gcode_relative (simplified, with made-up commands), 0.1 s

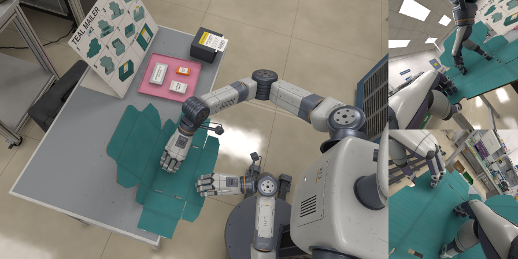R 539 -63 16, 18 1 -98, 3 100 1, 89, tips 15 -6 125, 20 100 125, 4 95 126, -12 100 122, -28 99 105. L 415 -3 5, 59 17 -79, -76 -22 -62, 27, tips 15 -26 125, 21 -67 125, 4 -68 125, -12 -68 122, -27 -70 109. Base. Camera 435 288 994, 7 -44 -89, -95 -30 7

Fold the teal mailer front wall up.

T1 G91 G1 X0.0 Y0.0 Z0.0 A0.0 B0.0 C0.0 S75.0
T1 M100 (thumb) 0.0 -2.2 -0.1
T1 M100 (index) 0.9 1.9 0.0
T1 M100 (middle) 0.0 1.6 0.0
T2 G91 G1 X2.2 Y-1.0 Z11.3 A0.4 B-0.6 C0.7 S26.8
